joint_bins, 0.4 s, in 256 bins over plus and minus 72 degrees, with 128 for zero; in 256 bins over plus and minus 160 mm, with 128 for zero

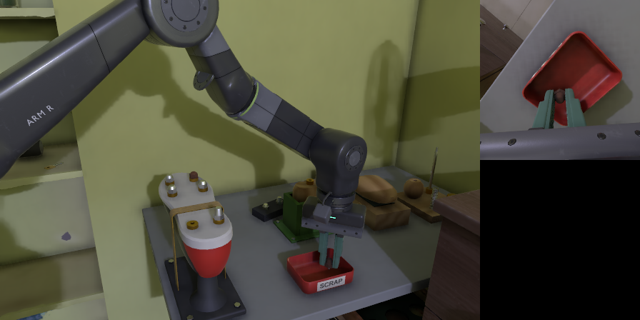R joints 24 70 54 0 57 -34, 640 -324 35, -1 0 -100, -19 98 0, 14. Torso joints 473. Camera 31 -525 479, 77 53 -35, 56 -83 -1

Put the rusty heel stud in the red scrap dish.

128 129 129 128 126 128 68 128
